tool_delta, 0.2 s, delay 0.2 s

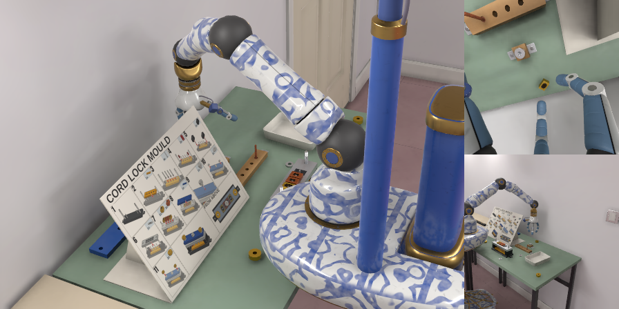R -164 1088 1669, 0 100 0, -97 0 -26, 110, tips 0 -118 121, 31 17 147, -31 18 147. Base. Camera 1209, -3 57 82, 100 5 0

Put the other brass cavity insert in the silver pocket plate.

R458514553500500500501t500499500i500500500m500501501 B500500500
